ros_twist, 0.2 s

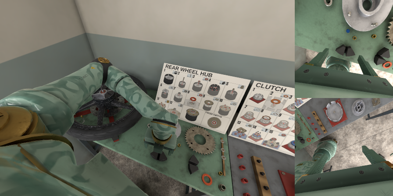R 314 -477 381, 1 0 -100, 0 -100 0, 110. L 313 113 73, -1 1 -100, 32 -95 -1, 92. Base. Head 35 45. Camera 135 46 570, 58 41 -71, 57 -82 0

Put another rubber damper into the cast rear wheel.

right_twist: {linear: {x: 0.000, y: 0.000, z: 0.000}, angular: {x: 0.00, y: 0.00, z: 0.00}}
right_gripper: {position: 0.110}
left_twist: {linear: {x: -0.013, y: -0.044, z: -0.054}, angular: {x: 0.00, y: 0.00, z: 0.00}}
left_gripper: {position: 0.092}
cmd_vel: {linear: {x: 0.000, y: 0.000}, angular: {z: 0.00}}
head: {pan: 0.00, tilt: 0.00}
